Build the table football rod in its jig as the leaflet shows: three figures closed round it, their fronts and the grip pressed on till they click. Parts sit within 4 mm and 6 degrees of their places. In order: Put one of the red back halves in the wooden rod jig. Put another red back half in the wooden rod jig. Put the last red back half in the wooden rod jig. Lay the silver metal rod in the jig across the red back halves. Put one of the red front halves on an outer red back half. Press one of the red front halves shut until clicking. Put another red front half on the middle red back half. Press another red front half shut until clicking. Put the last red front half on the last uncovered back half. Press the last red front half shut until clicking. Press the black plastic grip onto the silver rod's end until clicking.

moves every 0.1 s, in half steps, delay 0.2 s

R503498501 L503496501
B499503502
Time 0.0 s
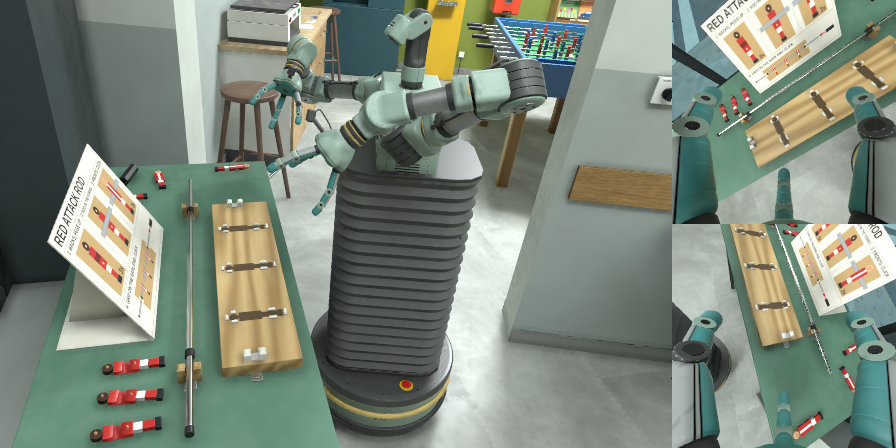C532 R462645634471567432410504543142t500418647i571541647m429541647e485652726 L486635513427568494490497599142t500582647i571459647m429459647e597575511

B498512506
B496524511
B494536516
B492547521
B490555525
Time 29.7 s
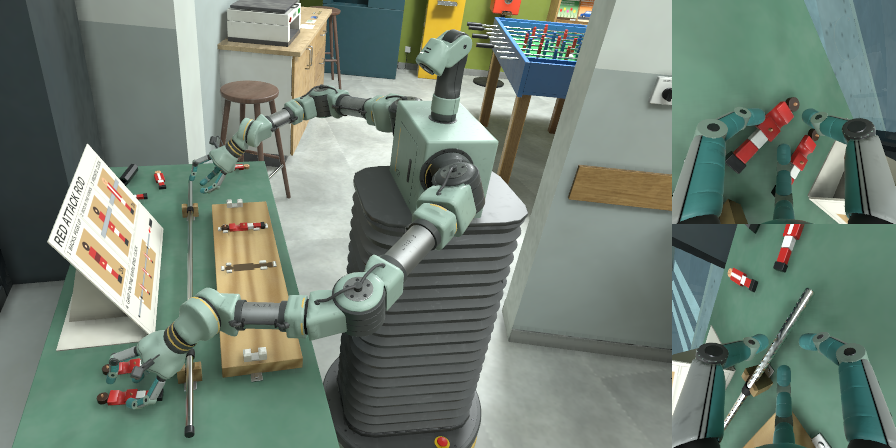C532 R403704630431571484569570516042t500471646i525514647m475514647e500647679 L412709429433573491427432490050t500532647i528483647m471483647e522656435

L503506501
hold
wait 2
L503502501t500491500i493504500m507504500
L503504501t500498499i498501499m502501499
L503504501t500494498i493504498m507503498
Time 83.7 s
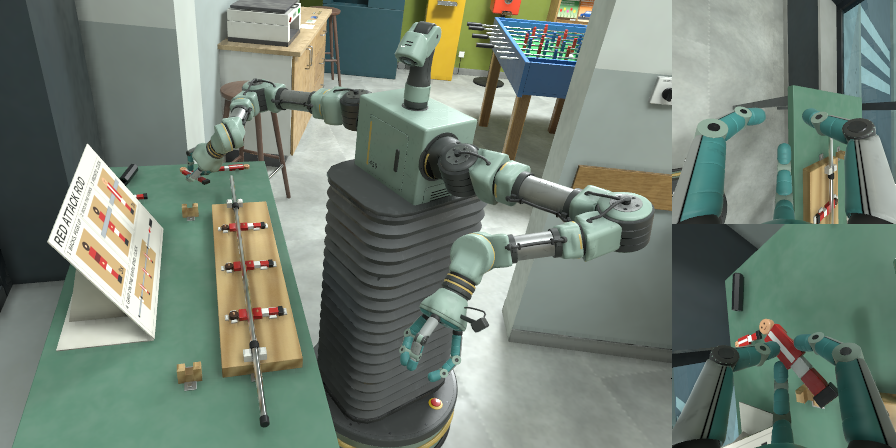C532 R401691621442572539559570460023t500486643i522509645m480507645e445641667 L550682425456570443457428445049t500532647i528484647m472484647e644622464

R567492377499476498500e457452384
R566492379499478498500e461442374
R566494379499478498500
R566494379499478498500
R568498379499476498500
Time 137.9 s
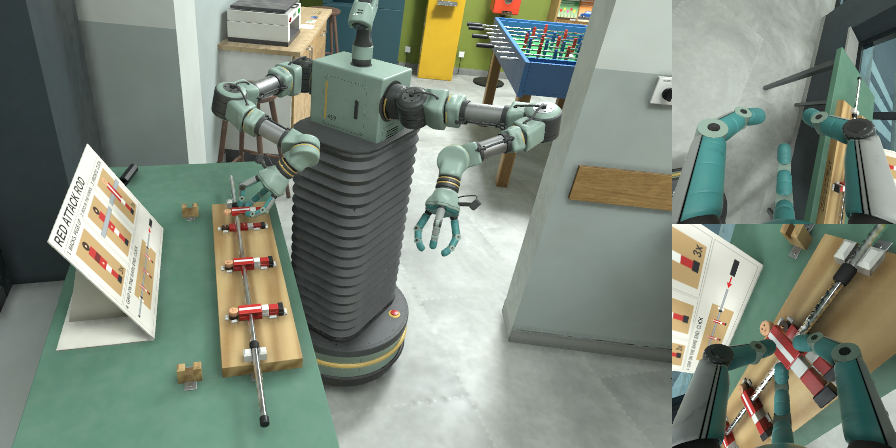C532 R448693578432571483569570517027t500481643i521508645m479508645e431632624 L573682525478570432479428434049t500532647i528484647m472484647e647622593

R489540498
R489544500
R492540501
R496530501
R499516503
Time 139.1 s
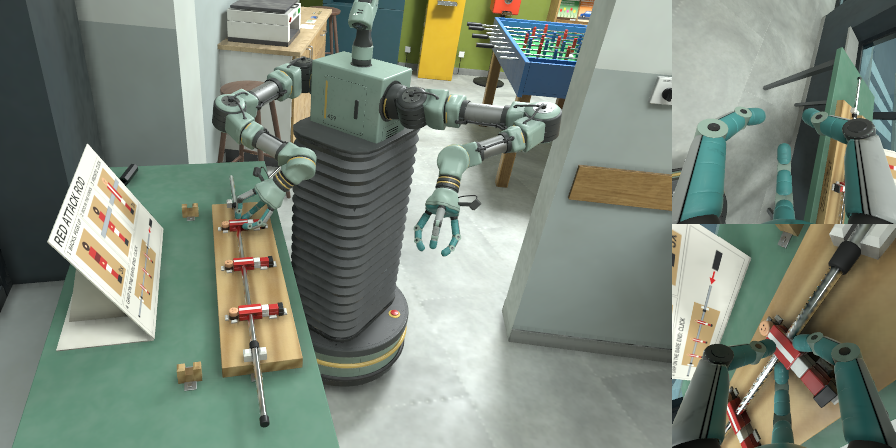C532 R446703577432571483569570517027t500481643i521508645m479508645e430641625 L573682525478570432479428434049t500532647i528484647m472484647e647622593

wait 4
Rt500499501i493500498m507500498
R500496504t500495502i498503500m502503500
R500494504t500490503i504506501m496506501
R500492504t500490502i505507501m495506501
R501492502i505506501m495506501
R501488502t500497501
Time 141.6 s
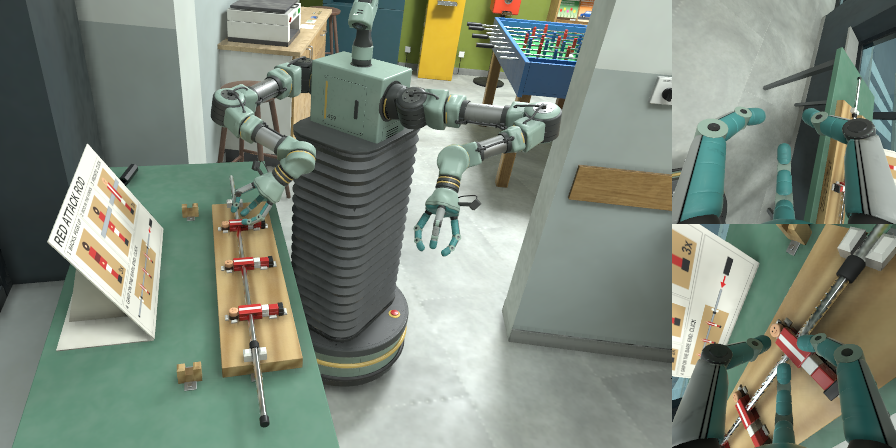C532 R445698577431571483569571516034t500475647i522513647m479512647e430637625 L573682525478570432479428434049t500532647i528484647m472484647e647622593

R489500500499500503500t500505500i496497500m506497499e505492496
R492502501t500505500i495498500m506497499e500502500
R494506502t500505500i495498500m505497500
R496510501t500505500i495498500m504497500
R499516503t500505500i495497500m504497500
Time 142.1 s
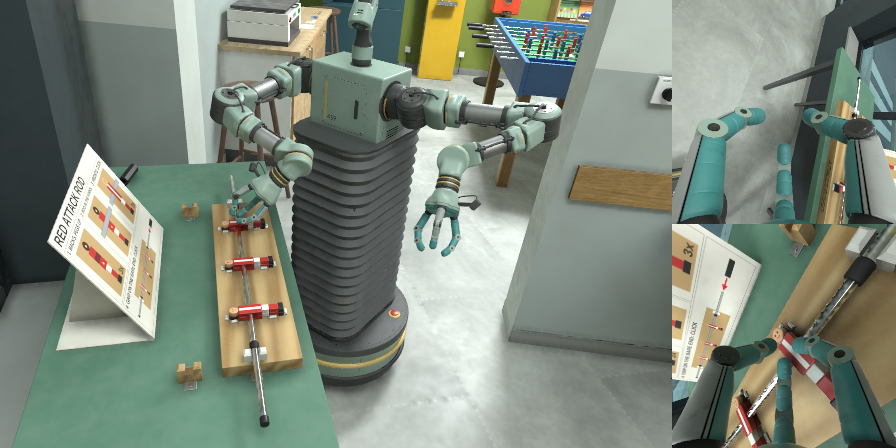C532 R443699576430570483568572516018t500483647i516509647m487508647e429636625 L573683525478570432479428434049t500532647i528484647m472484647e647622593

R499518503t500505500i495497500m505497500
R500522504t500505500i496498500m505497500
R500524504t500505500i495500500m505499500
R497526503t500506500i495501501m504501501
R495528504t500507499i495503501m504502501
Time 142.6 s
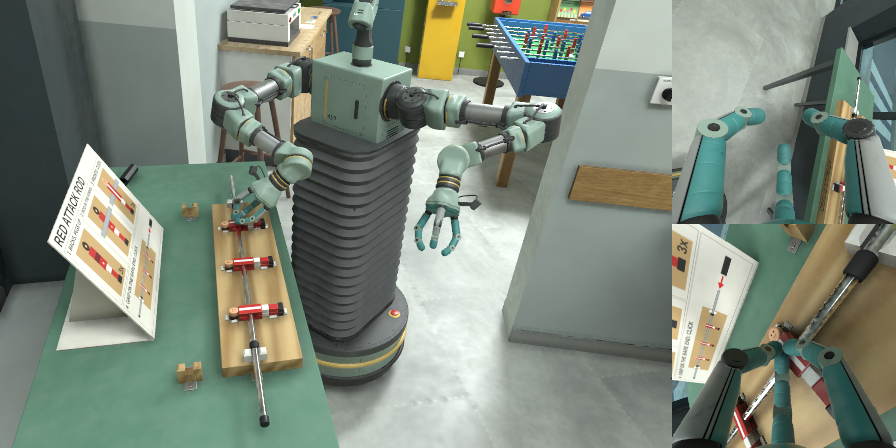C532 R443702576430569483568572516003t500489647i510501646m492500646e429638626 L573682525478569431479428434049t500532647i528484647m472484647e647622593

R493528505i494503501
R493524505502502499500t500509496i494504499m506502499
R491510504t500510495i493504498m506503498
R491492504i493505498
R491478505m506504498
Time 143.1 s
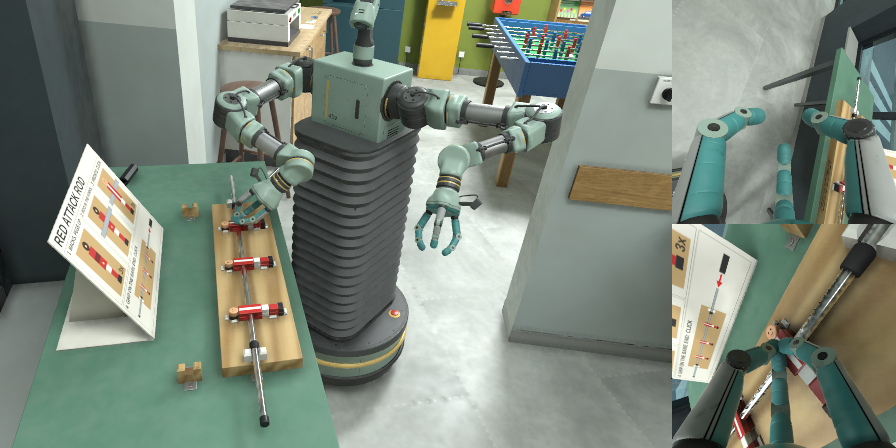C532 R443703576430569482567573515004t500488650i509496646m494496646e430640625 L573682525478569431479428434049t500532647i528484647m472484647e647622593

R493468505m506503498
R498468505t500507497
R502474506
R502484506t500505497
R501490504
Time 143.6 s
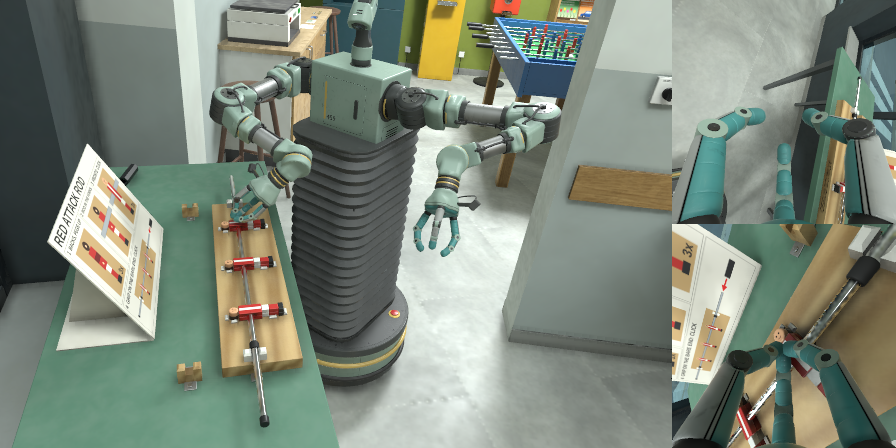C532 R442699576430570483568572516000t500492648i507502646m494503647e429636625 L572683525478570432479428434049t500532647i528484647m472484647e647622593

Rm505499497e500508500
hold
R499498503
Ri495500498
hold
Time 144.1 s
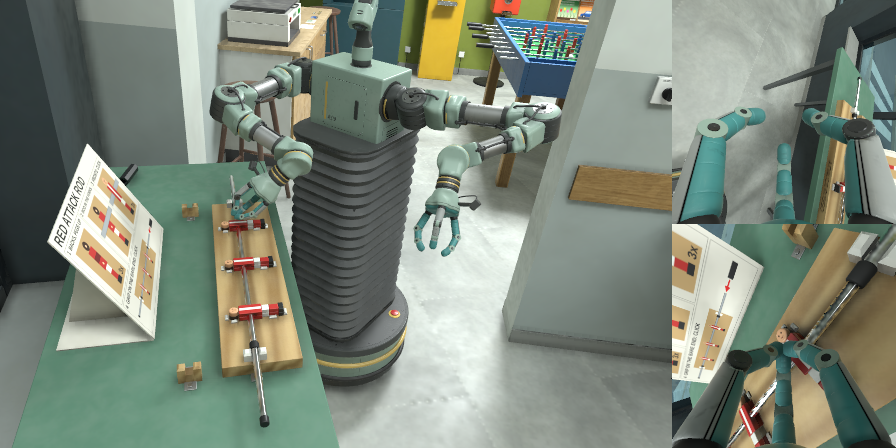C532 R442698576430569483568572516000t500492647i507502646m494503646e429635625 L573683525478570432479428434049t500532647i528484647m472484647e647622593

hold
R486492514501500497500t500501499i498501499m502501499
R467486527502502493500t500486501i510508501m489508502
R441476548501504487500t500471501i524516501m474516501
R418470565502506482500t500469499i527517500m471517500e408490579
R399468578503506480500t500478498e391492603
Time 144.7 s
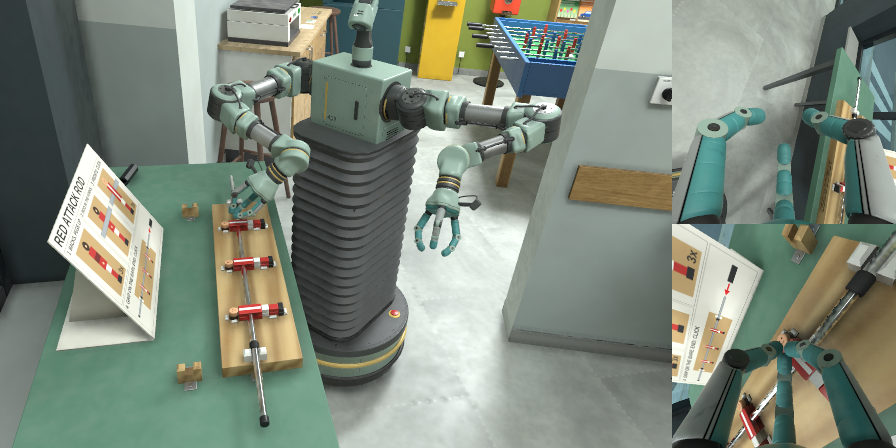C532 R440697579431571484569570516009t500486648i510506647m490507647e427634627 L573683525478570432479428434049t500532647i528484647m472484647e647622594

R391470586504506477500i511506499e392500617
R386474590506508476500m496502500e398510628
R387478591506508476500
R385482592505508474500
R385484592504508475500m500499500
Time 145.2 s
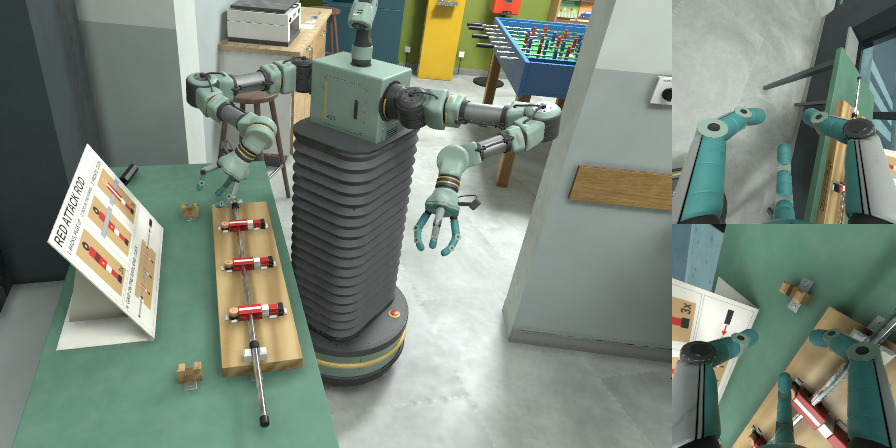C532 R419692594442581489580559514067t500459646i535521647m465522647e406632647 L572682525478570432479428434049t500532647i528484647m472484647e647622593

R383488593504508475500t500501500
R383490593504506477500
R383494593504506475500
R383494593502508476500
R383498593502508476500
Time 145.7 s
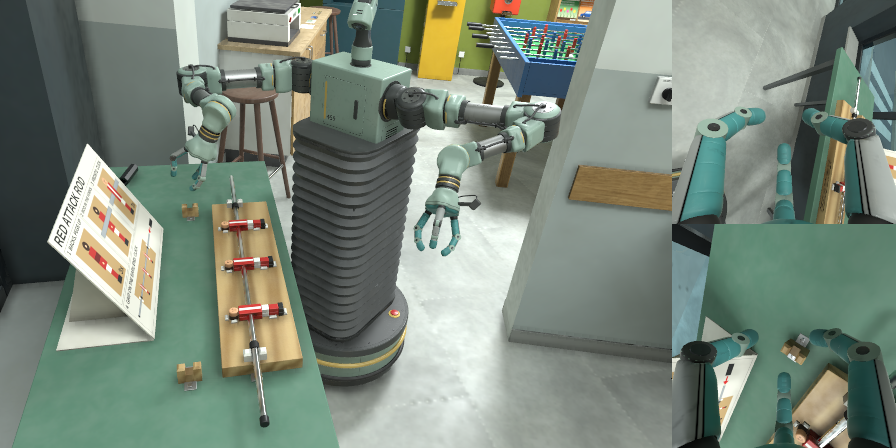C532 R397690612457590494589544512066t500459646i535521647m464521647e392636676 L573682525478569432479428434049t500532647i528484647m472484647e647622594

R383500593502508476500
R383504593502506476500
R385506592502506476500
R385508592502506476500
R385512592502508476500
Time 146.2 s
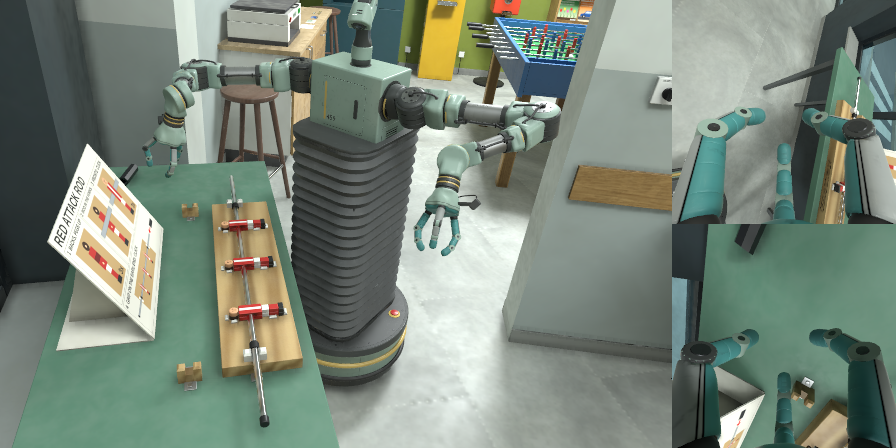C532 R373690631473596498596527508066t500459646i535521647m464521647e389638701 L573682525478569431479428434049t500532647i528484647m472484647e647622594

R387520591502508476500
R388528589500508477500
R395538584500506478500
R403544577499506481500
R423542563501504485500
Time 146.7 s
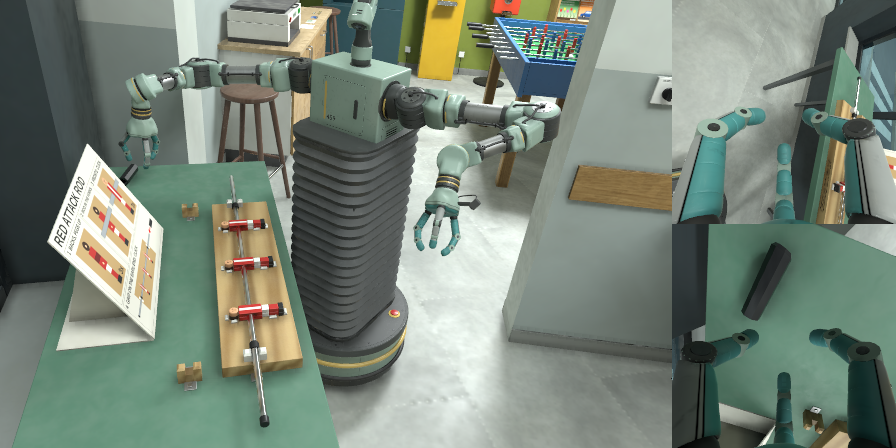C532 R351694649491600500600509503066t500459646i535521647m464521647e389640711 L572682525478569431479428434049t500532647i528484647m472484647e647622593

R445534546500504489500
R470520528
hold
hold
hold
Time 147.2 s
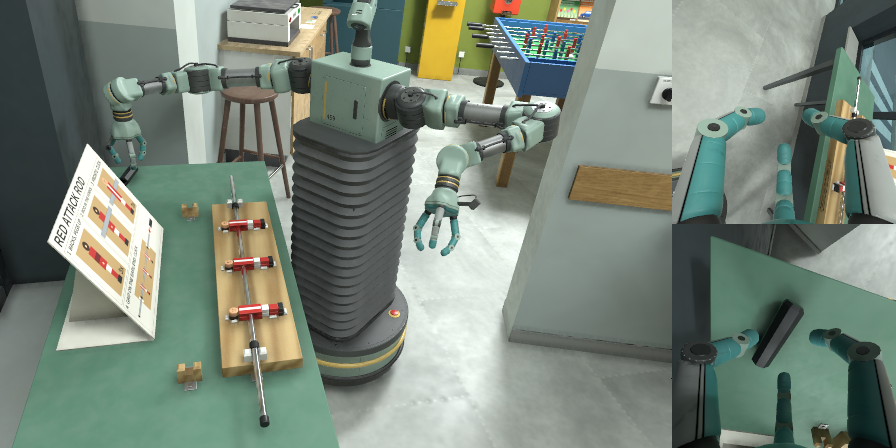C532 R338702659501600500600499500066t500459646i535521647m464521647e389643707 L572682525478570432479428434049t500532647i528484647m472484647e647622593

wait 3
R502510499
R501524497
R501540497
R500546500
R500544500
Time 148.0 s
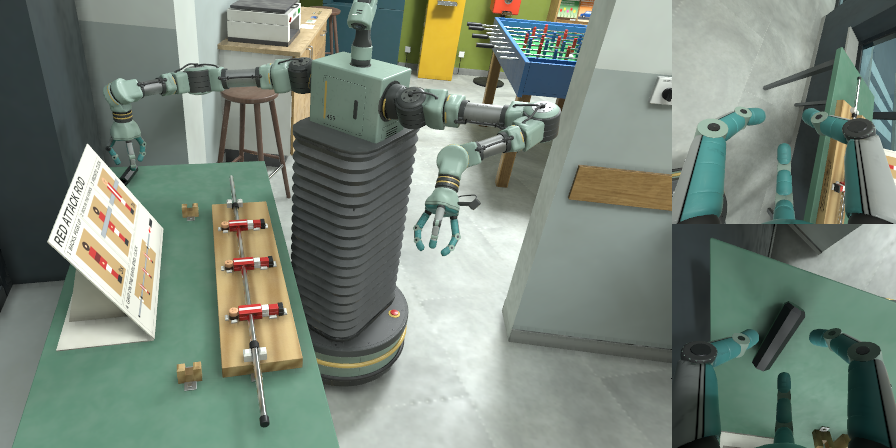C532 R338704659500600500600500500066t500459646i535521647m464521647e390644707 L572682525478569431479428434049t500532647i528484647m472484647e647622594

R503538501
R503524501
hold
hold
hold
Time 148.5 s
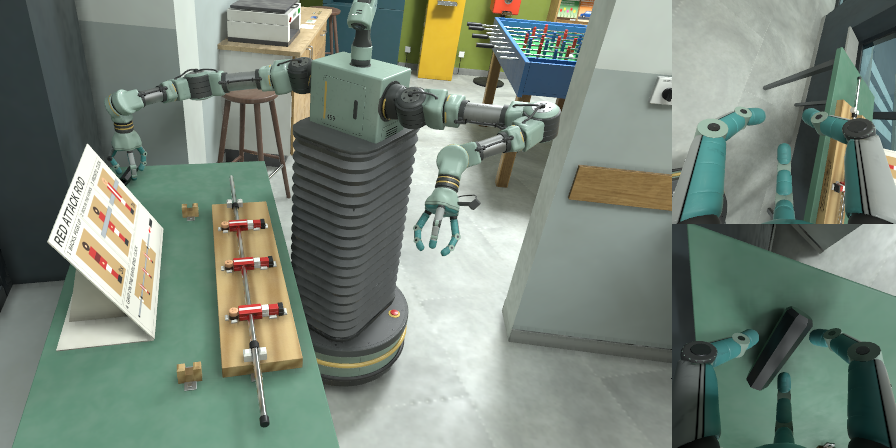C532 R337712659500600500600500500066t500459646i535521647m464521647e390648706 L572682525478570432479428434049t500532647i528484647m472484647e647622593

hold
Rt500513502i491495501m509495501
Rt500512502
Rt500520497i491494501m509494501
Rt500522493i490494499m511494499
Rt500524491i490493499m511493499
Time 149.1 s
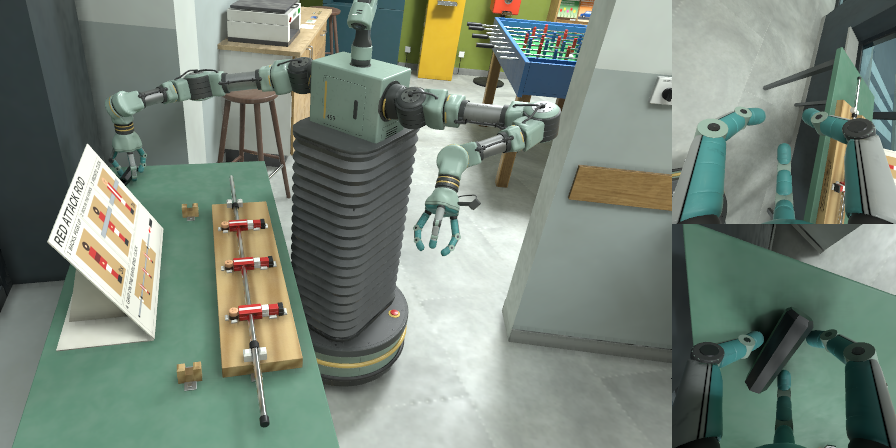C532 R337713659500600500600500500053t500468648i530518647m469518648e390648706 L572682525478570431479428434049t500532647i528484647m472484647e647622594

Rt500523490i490491498m511491497
Rt500522490m510490497
Rt500522489
Rm509488497
Rm508487497
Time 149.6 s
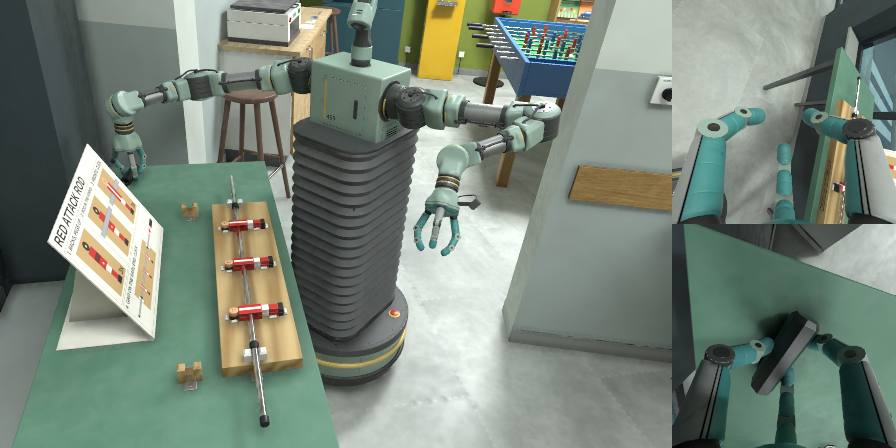C532 R337713659500600500600500500043t500479646i527520649m474521649e390648706 L572682525478570431479428434049t500532647i528484647m472484647e647622594

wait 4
R503498501
hold
hold
R503490501
R503478501
R505452502
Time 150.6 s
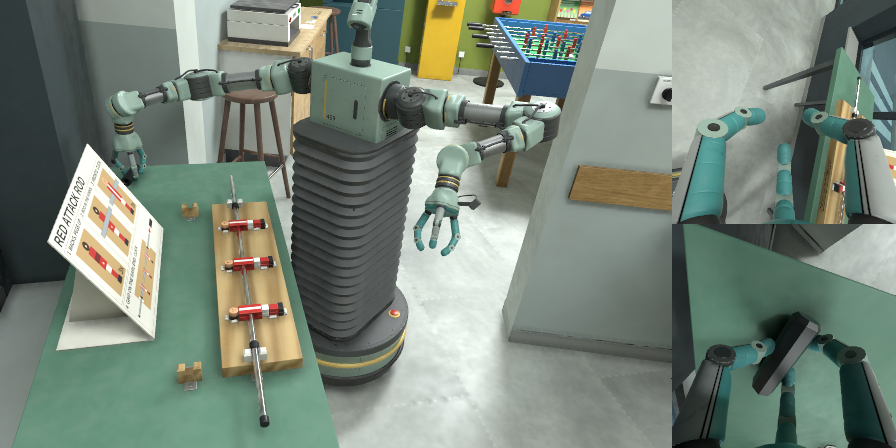C532 R337713659500600500600500500043t500480645i527522650m474522650e390648706 L572682525478570431479428434049t500532647i528484647m472484647e647622593

R510426503
R517402504
R519390506
R519402506
R517424504
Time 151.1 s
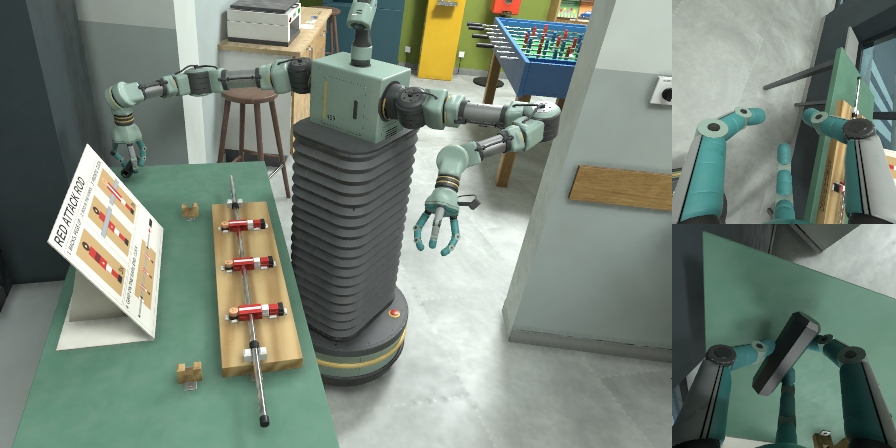C532 R339703659500600500600500500043t500480645i527522650m474522650e390644708 L572682525478570431479428434049t500532647i528484647m472484647e647622594

R510454505
R505476502
hold
hold
hold
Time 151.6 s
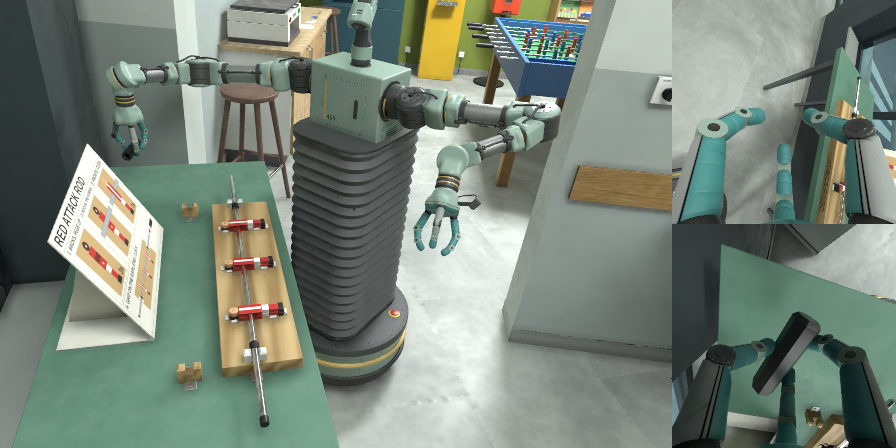C532 R341689660500600500600500500043t500480645i527522650m474522650e389638711 L572682525478569431479428434049t500532647i528484647m472484647e647622593

B501504498
B505514490
B510529480
R508492493 B516542472
B519551467
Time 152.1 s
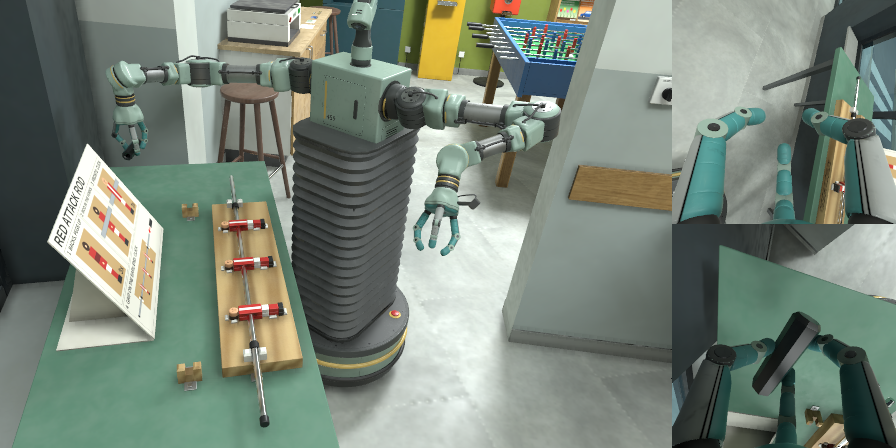C532 R342690661500600499600500499043t500480645i527522650m474522650e391638710 L571681524478569431478428434049t500532647i528484647m472484647e648622590

B520554464
B519551465
B516543471
B511531479
B506516489
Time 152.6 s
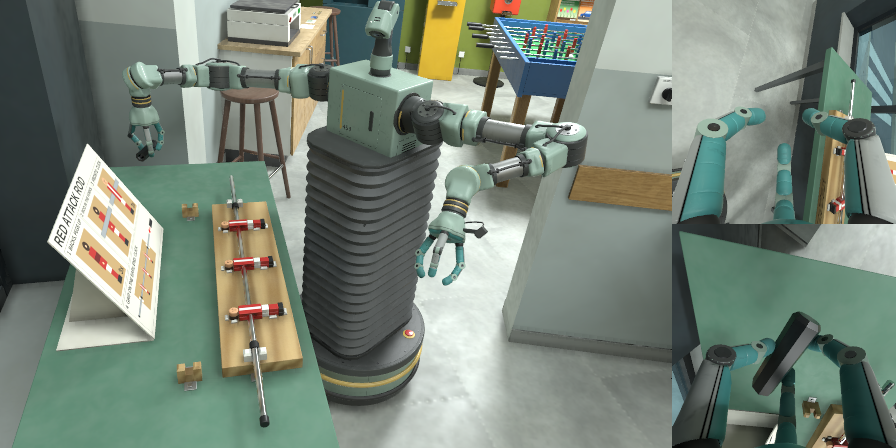C532 R356688657500600500599500487043t500480645i527522650m474522650e410638703 L568683494469570435471428437049t500532647i528484647m472484647e650622554

hold
hold
hold
hold
hold
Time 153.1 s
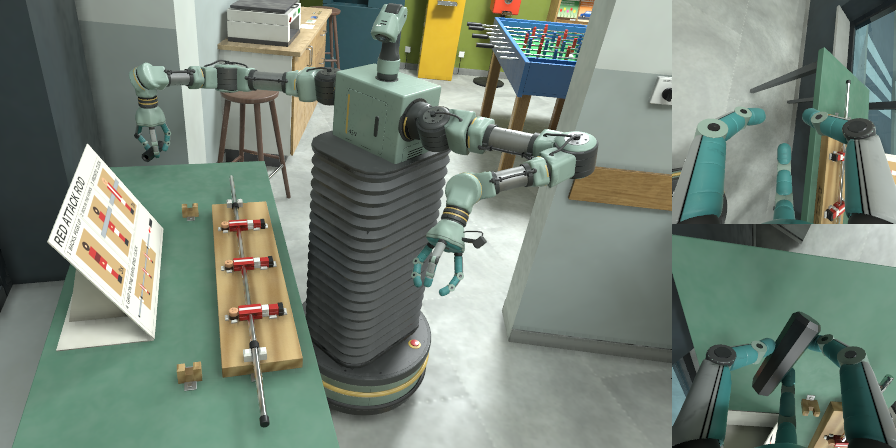C532 R360689659500600500599500483043t500480645i527522650m474522650e416638701 L565682487467569436468428439049t500532647i528484647m472484647e650622542

hold
hold
hold
hold
hold
